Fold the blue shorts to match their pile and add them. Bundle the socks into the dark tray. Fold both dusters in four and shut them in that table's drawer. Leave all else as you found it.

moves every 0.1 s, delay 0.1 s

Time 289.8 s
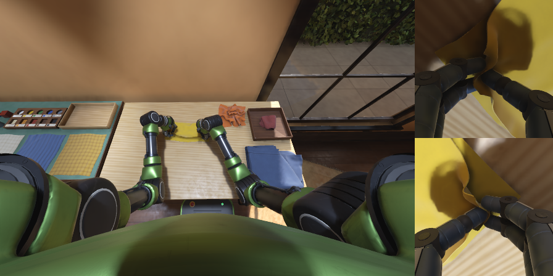C562 R493697360500600500573500432000t500495641i512506644m488506644e544649271 L440697366500600500572500570000t500505641i512494644m488494644e441650268 E500562

R501504497t500521487i500482491 L499504496
R502502497t500514492i500488494m500488494 L499502497t500485492i500513494m500513494
R503500497t500499500i500501500m500501500 L498500496t500499500i500500499m500500499
R504499496t500488504i500511503m500511503 L497499496t500512504i500490502m500489502
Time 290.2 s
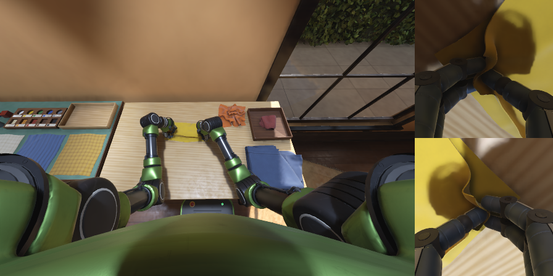C562 R494699360500600500573500432000t500495641i512506644m488506644e544650270 L440699365500600500572500569000t500505641i512493644m488494644e441651267 E500562

R504499496t500487505i500511503m500511503 L497499496t500512504i500490502m500490502
R504499496t500482504i500516502m500516503 L497499496t500519504i500484503m500484503
R503499496t500493502i500507501m500507501 L498499496t500508501i500493501m500493501
R503499496t500492500i500508500m500508500 L497499496t500509500i500492500m500492500
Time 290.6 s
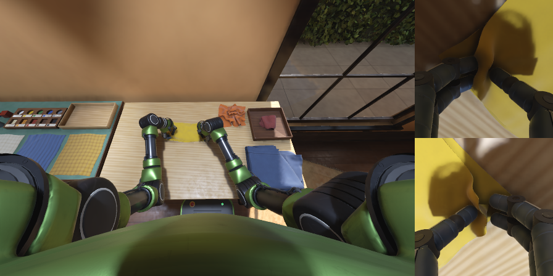C562 R495699359500600500573500432017t500482646i512516647m488516646e545650269 L439699364500600500572500569016t500517645i512484646m488484646e441651267 E500562

R503499496t500498500i500503500m500503500 L497499497t500503500i500497500m500497500
R504499496t500494500i500506500m500507500 L497499497t500507500i500494500m500493500
R504499496t500497500i500503500m500503500 L497498496t500504500m500496500
R504499496t500493500i500507500m500507500 L498498496t500506500i500493500m500493500
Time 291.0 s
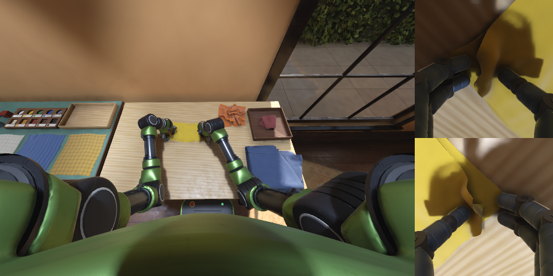C562 R496699358500600500573500432031t500476646i512523647m488523647e546650268 L437699363500600500572500569031t500525646i512477647m488477647e441651266 E500562

R503499497 L498499496t500504500
L499499497
hold
L500499499
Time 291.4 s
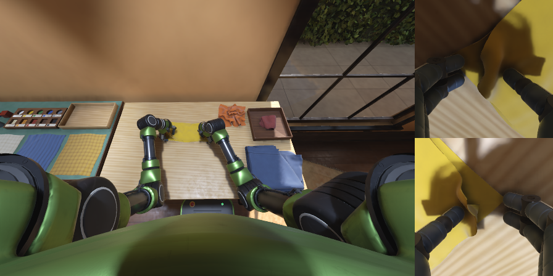C561 R497699357500600500573500432043t500469646i512529647m488529647e546651267 L437699362500600500572500570043t500530646i512471647m488471647e441651265 E500562

hold
R501499498
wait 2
R503492498t500499500i500502500m500502500 L499492498t500502500i500498500m500498500
R504484497t500497500i500503500m500503500 L497484496t500503500i500497500m500497500
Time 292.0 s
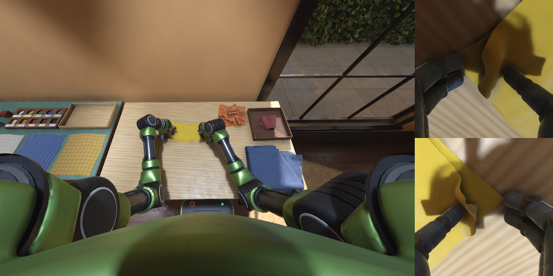C562 R497699357500600500573500432045t500469646i512530647m488530647e546651266 L436699362500600500572500569044t500531646i512470647m488470647e441651265 E500562

R505479497500496500500m500503500 L493477496500501500500t500503500
R504478499500492500500t500497500i500503500m500503500 L488474497500503500500
R503481505500487500500 L480475499500505500500
R501485510500484500500m500502500 L473477500500507500500
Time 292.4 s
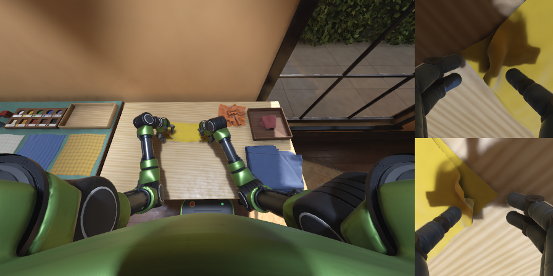C561 R498693356500600500576500435050t500466646i512533647m488533647e547651267 L434693361500600500573500569049t500533646i512468647m488468647e441651266 E500562

R500489515500481500500 L467480501500507500500
R500492517500481500500t500499500i500501500 L463482501500508500500
R501494517500481500500m500501500 L462484501500507500500
R501496516500481500500 L462485500499507500500
